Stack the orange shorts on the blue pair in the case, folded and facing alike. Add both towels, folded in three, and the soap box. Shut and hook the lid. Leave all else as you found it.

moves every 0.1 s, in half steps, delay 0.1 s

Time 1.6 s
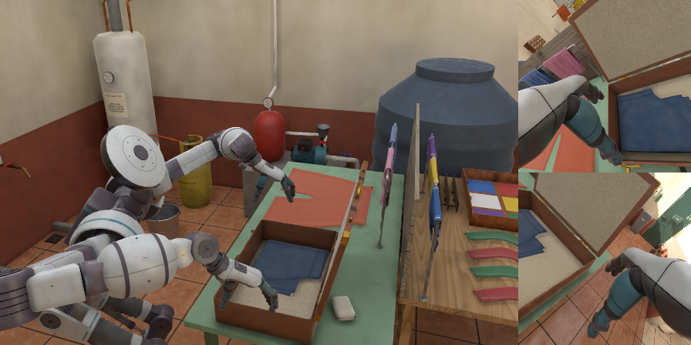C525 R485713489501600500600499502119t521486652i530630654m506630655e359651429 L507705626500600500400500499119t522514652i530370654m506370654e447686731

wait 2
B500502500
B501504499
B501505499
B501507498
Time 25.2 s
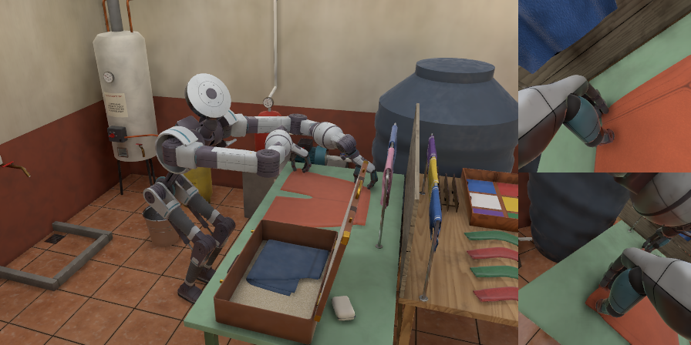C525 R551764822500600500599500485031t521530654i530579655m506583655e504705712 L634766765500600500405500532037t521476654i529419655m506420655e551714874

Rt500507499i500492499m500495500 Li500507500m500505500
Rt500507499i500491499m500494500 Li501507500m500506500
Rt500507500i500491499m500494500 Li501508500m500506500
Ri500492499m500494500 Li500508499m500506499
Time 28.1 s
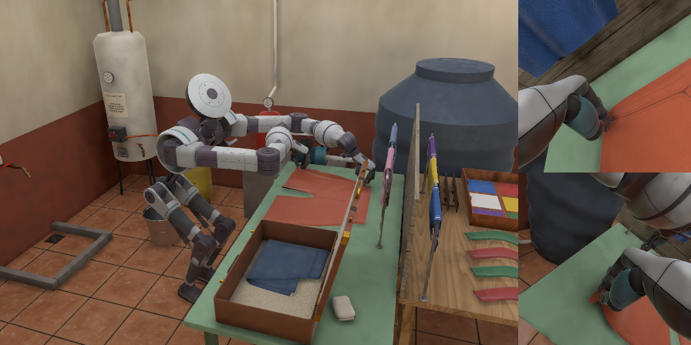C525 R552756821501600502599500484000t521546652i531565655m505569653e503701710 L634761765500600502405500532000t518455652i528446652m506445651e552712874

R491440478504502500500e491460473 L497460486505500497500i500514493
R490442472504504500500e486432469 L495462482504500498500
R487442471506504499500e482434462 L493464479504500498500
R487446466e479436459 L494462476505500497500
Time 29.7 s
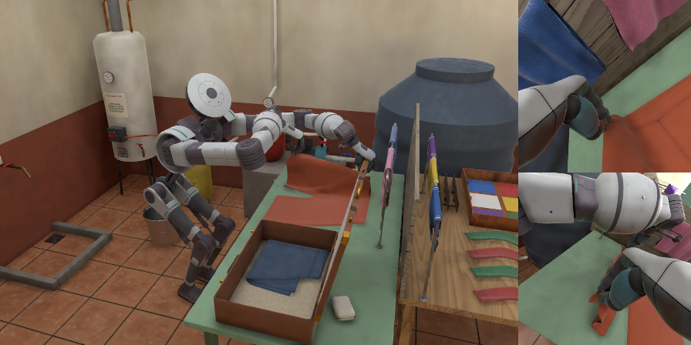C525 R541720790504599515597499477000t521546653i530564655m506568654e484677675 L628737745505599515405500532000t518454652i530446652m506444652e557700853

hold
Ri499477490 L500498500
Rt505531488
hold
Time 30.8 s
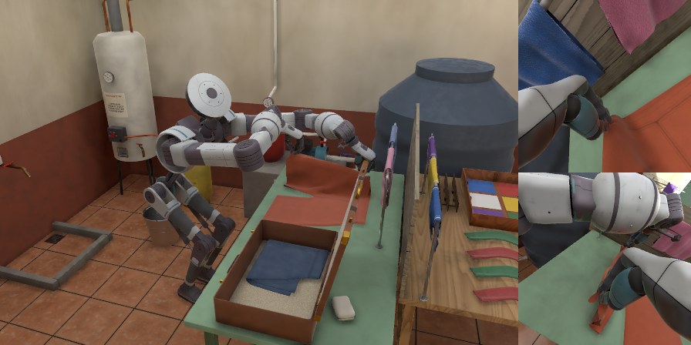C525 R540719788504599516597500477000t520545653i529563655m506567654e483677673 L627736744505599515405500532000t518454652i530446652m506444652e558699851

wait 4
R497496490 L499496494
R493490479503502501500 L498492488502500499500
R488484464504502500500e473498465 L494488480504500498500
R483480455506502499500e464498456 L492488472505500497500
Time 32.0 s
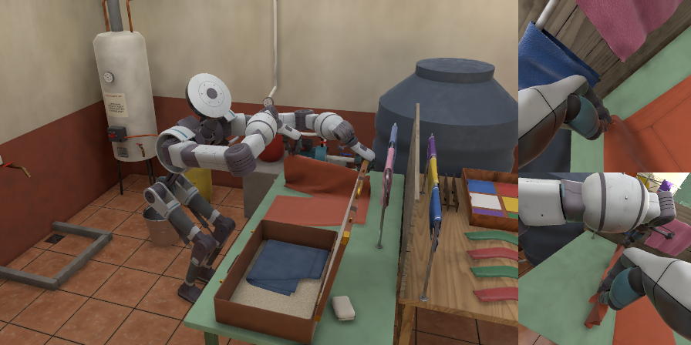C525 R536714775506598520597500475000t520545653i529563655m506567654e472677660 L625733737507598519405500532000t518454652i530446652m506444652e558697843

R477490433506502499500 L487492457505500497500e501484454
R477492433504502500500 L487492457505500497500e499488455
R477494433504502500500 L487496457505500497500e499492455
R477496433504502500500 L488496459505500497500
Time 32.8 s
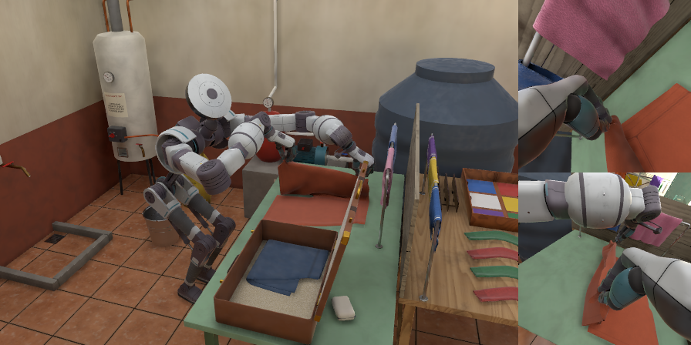C525 R527712747509596527596499472000t520545653i529563655m506567654e445686638 L619731720509596527405500531000t518454652i530446652m506444652e558693824

R477510433504502500500e421526460 L488506459505502497500
R477512433506502499500e420526467 L490508458505502497500
R475514434506504499500e415526467 L488510459505500497500
R475516434506504499500e415526472 L488512459505500497500
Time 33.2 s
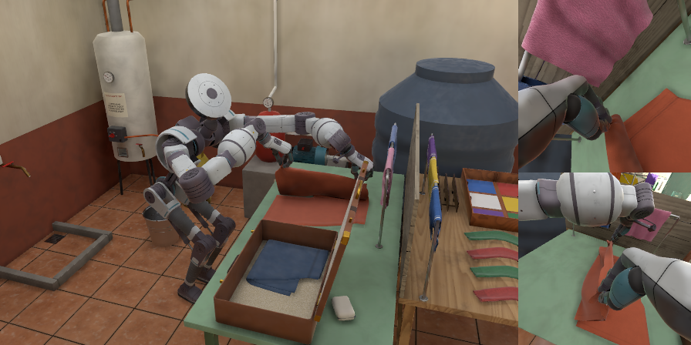C525 R522713734510595531596499470000t520545653i529563655m506567654e429691630 L616732711510595531405500532000t518454652i530446652m506444652e557692815

R476520436506502499500e416524476 L489512461505500497500
R478524435506502499500 L486514460506500499500t506475490
R479526434506504499500 L487516462508500498500
R478528437506504499500t505533487 L487518462507500496500
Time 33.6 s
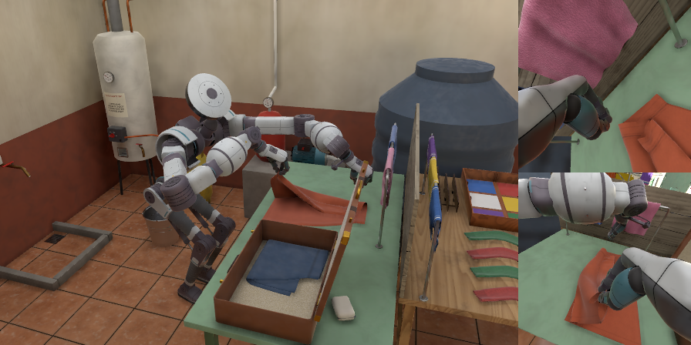C525 R517718719512593535595500468000t520545654i529563655m506565654e406698624 L613735702511593535405499531000t518454652i530445652m506444652e554693802

R479530439506504499500 L487520462505502497500t506478491i499508494m500500498
R480532440506502499500 L487522462505500497500t504485495i500503497m500498500
R481536442507502496500 L489524465507500496500t503493497i501499499m499496501
R480542445507504496500 L488526464507500496500t502502500i502496501m499495502e482502457
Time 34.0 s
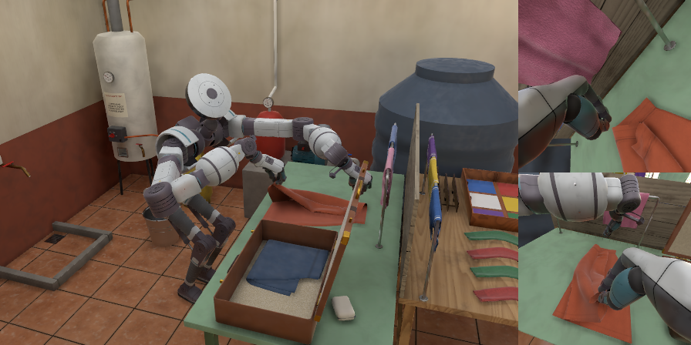C525 R513724708514591539594500467000t520545654i529563655m506565654e394702622 L611738695513591539405500532000t518452651i529442652m506442652e552694795

R479546448508504498500 L490528467508500498500t502506501i501494502m499495502
R480546449508504498500 L490528467508500498500
R484550452507504496500e431508506 L490534472507500496500t502499500i500501500m501500500
R486554455507504496500 L491536473507502496500t500504501i500498501m500499501
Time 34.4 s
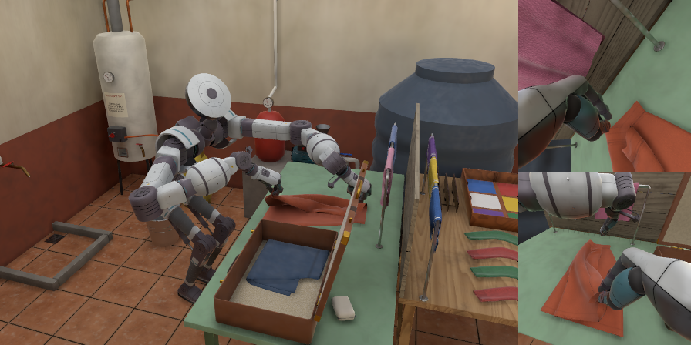C525 R510733697516589543594500465000t520545654i529563655m506565654e378706623 L609744688514589544405499531000t520456651i531436654m505436654e548695785

R486554464507504496500 L493536479507502496500t500500502m500499501
R488550472507502496500 L493534481505500497500i499498501
R492540480505502497500 L495524487505500497500t501497501
R494530485 L497518490t501494500
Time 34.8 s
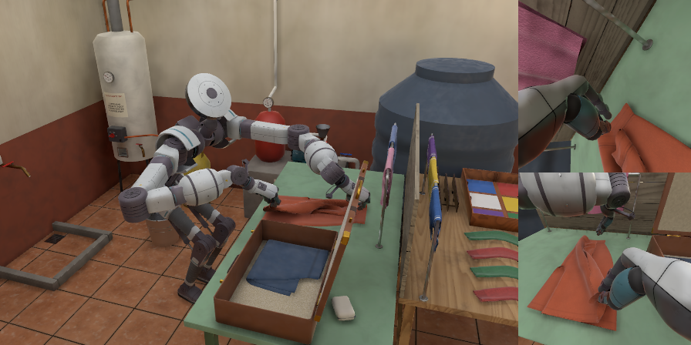C525 R507743689519586548593500463000t520545654i529563655m506565654e367708624 L607751684516586548405500532002t520457653i531435655m505436655e545699778

R496516493 L500510496502500499500t501494500
L500504500t500494500m501500500
Lt501493498i499505498m501502499
Lt502483494i499512495m501506497
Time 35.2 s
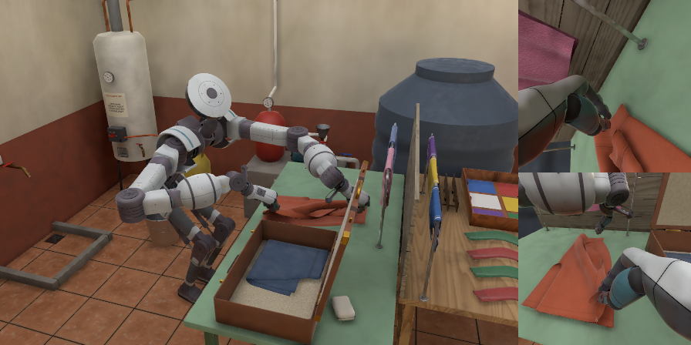C525 R506748687520585548593500462000t520545654i529563655m506565653e364709625 L607753683517585550405500532000t521451654i530435655m505435655e543700776

hold
Lt502488495i500509496m500503498
Lt501496498i500504498m500499500
Lt500501500i500501500m500498501
L499498503498500501500t500506501i500494501m500493502
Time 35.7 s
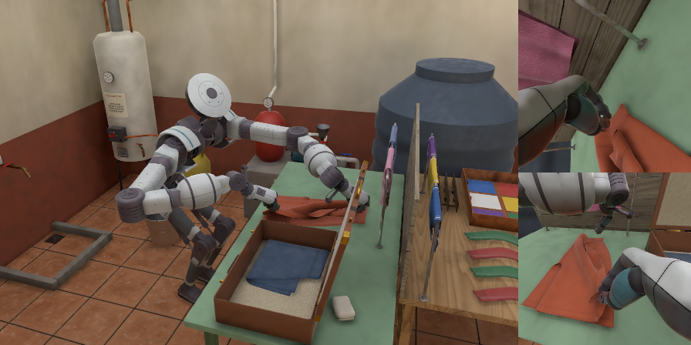C525 R506747687520585548593500462000t520545654i529563655m506565653e364709625 L607753683517585550405500532000t521449652i530436654m506438653e543700776

L496496505495500503500t500520501i501480502m500484502
L491494509490500503500t500530501i501472501m500473501
L489492514488500504500t500528500i500471500m500471500
L489492517487500505500t500517499
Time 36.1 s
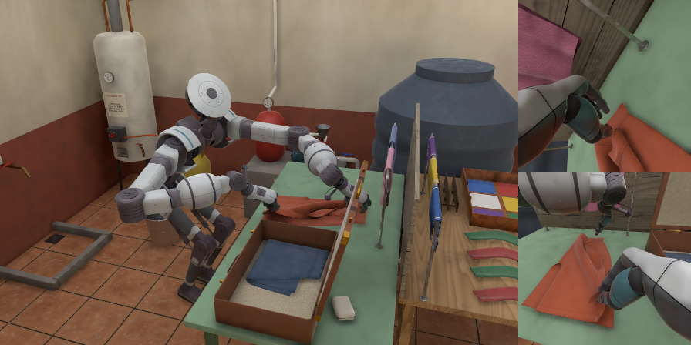C525 R506747687520585548593500462000t520545654i529563655m506565653e364709625 L606753684516588546405500532037t521472654i531413656m506416655e545700779

L490494519483500507500i499492499
L487496518483500507500
L488494520483498507500t501500500i499501499
L488496520483498507500
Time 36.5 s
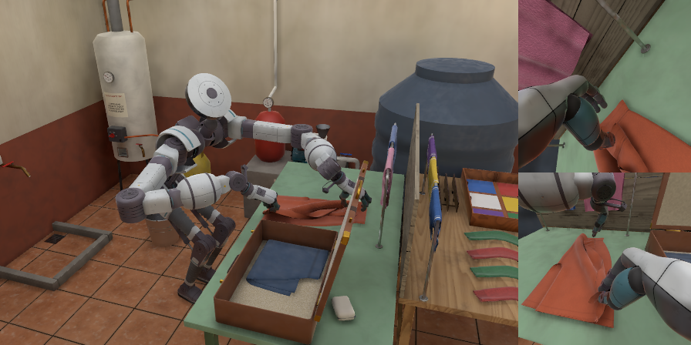C525 R506747687520585548593500462000t520545654i529563655m506565653e364709625 L603752687513593535405501532061t521483653i530401655m506402655e550701789

L489496522483500507500
L488500520483500507500
L490500519481500507500e515508551
L490502521483500507500
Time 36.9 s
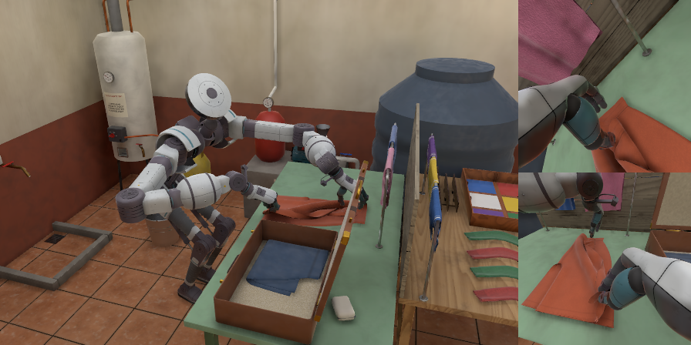C525 R506747687520585548593500462000t520545654i529563655m506565653e364709625 L600751691509597523405501532060t521483653i529402654m506402655e554704800

L491502522483500507500
L489506522483500507500
L490508521483500507500
L492510520483500507500
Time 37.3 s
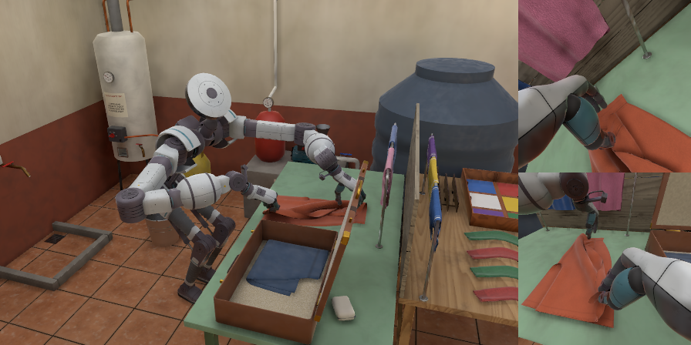C525 R506747687520585548593500462000t520545654i529563655m506565653e364708625 L598752695504599510405501532060t521483653i529402654m506402655e557708814

L492510520485500506500
L493508517489500506500
L495506512491500505500
L498504505
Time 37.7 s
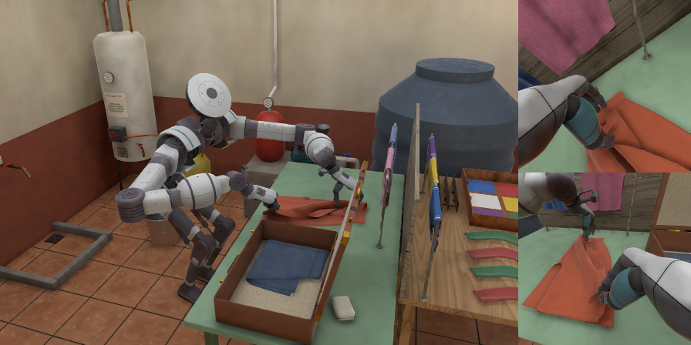C525 R506747687520585548593500462000t520545654i529563655m506565653e364708625 L596754698501600501405500532060t521483653i529402654m506402655e557712821

hold
hold
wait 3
L497498499
hold
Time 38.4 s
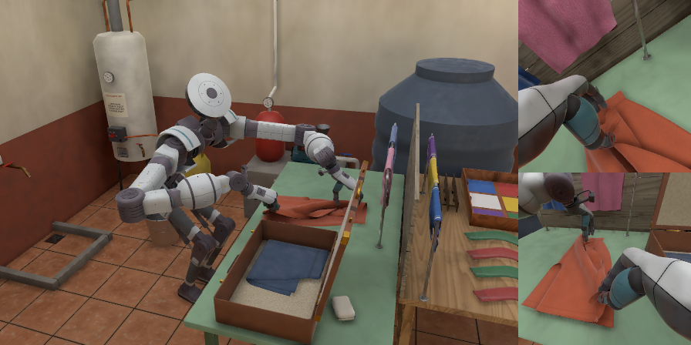C525 R506747687520585548593500462000t520545654i529563655m506565653e364708625 L596754698500600500405500532060t521483653i529402654m506402655e557712822

hold
hold
L500508500
L500514500
L501524502
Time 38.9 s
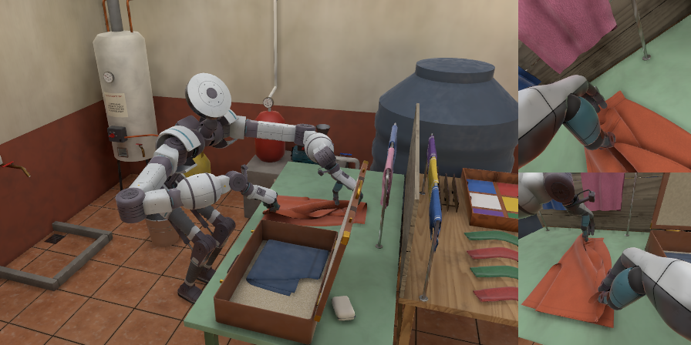C525 R506747687520585548593500462000t520545654i529563655m506565653e364708625 L596755698500600500405500532060t521483653i529402654m506402655e557713822

L501528502e500508504
L501532502
L501530502
L500526500
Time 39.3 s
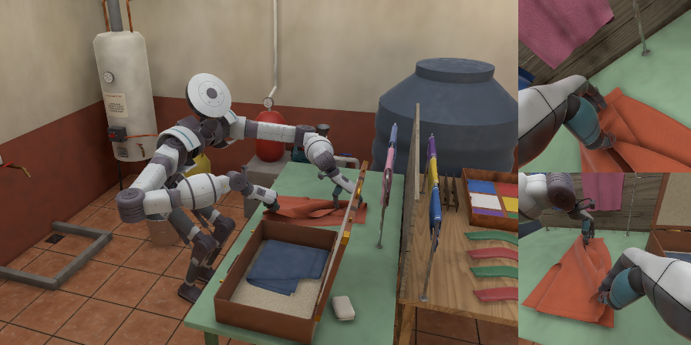C525 R506748687520585548593500462000t520545654i529563655m506565653e364709625 L596760699500600500405500532060t521483653i529402654m506402655e557714823

L498520501
hold
hold
hold
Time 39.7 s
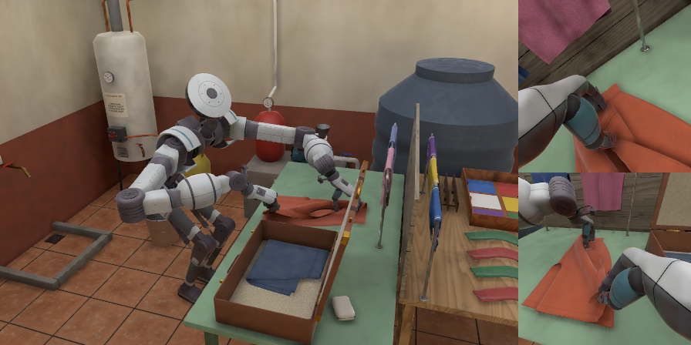C525 R506747687520585548593500462000t520545654i529563655m506565653e364709625 L596764699500600500405500532060t521482653i529402654m506402655e557717823

Lt500496500i500503500m500504499
Lt500495500i500505500m500506499
hold
Lt500496500i500505500m500505500
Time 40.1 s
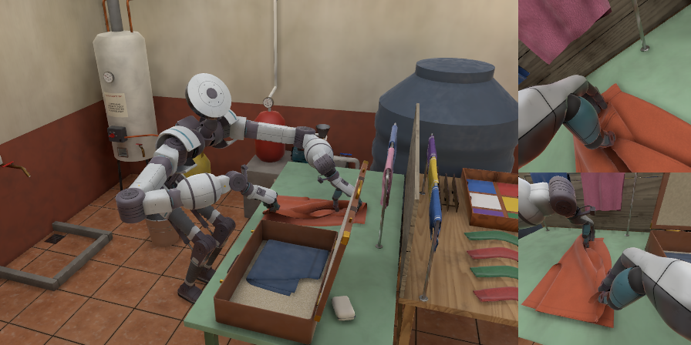C525 R506747687520585548593500462000t520545654i529563655m506565653e364709625 L596764699500600500405500532053t522479653i529406654m506407654e557717823

Lt500496500i500505500m500504500
Lm500504500
Lt500496500i500505500m500504500
Lt500496500i500505500m500504500
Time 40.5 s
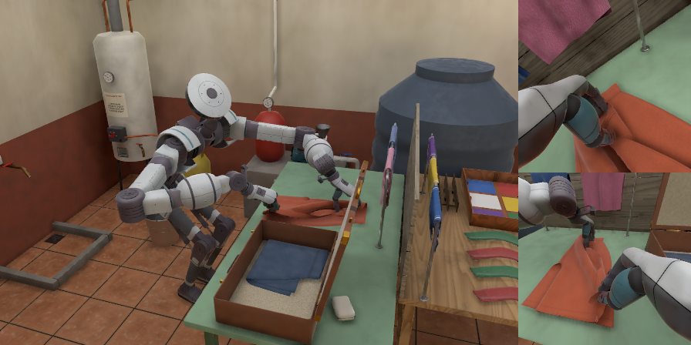C525 R506747687520585548593500462000t520545654i529563655m506565653e364709625 L596764699500600500405500532046t522477653i529410655m506411654e557717823

Lt500496500i500505500m500504500
Lt500495500i501505500m500504500
Li501505500m500504500
Lt499495500i500505500m500504500
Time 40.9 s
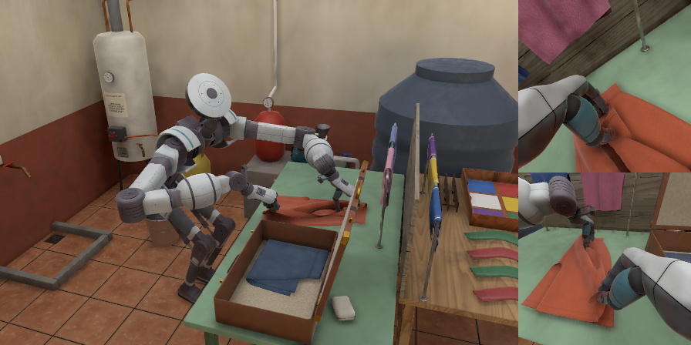C525 R506747687520585548593500462000t520545654i529563655m506565653e364709625 L596764699500600500405500532037t522473653i530416655m506416654e557717823

Lt499495500i500505500m500504500
Lt500494500i500506500m500504500
Lt500494500i500506500m500504500
Lt500494500i500506500m500504501
